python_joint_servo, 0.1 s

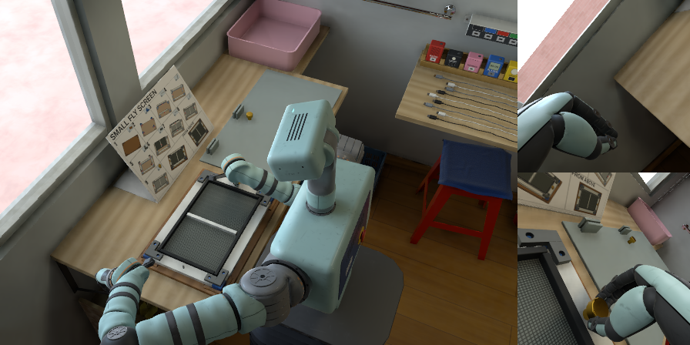R joints 12 10 -8 116 30 -146 126, 402 -299 57, 0 0 -100, 36 -93 0, 19, tips 10 25 104, 17 58 105, 4 56 105. L joints 81 71 -98 113 49 -57 105, 518 251 126, 9 0 -100, -100 1 -9, 0, tips 12 -35 104, 18 -42 105, 4 -41 105. Torso joints 288. Base. Camera -140 699 1384, 28 -60 -75, -91 -42 0
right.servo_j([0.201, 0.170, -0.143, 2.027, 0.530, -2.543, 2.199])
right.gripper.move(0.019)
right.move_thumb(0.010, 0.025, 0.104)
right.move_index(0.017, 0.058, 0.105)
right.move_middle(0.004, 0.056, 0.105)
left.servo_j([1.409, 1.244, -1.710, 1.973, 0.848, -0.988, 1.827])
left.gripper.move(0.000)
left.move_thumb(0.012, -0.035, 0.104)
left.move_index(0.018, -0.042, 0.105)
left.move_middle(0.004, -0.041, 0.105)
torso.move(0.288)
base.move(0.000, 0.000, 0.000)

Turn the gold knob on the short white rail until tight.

right.servo_j([0.213, 0.124, -0.115, 2.005, 0.495, -2.575, 2.235])
right.gripper.move(0.004)
right.move_thumb(0.014, 0.057, 0.089)
right.move_index(0.017, 0.036, 0.097)
right.move_middle(0.004, 0.044, 0.101)
left.servo_j([1.410, 1.244, -1.710, 1.975, 0.848, -0.990, 1.828])
left.move_thumb(0.013, -0.039, 0.103)
left.move_index(0.018, -0.039, 0.104)
left.move_middle(0.004, -0.040, 0.105)
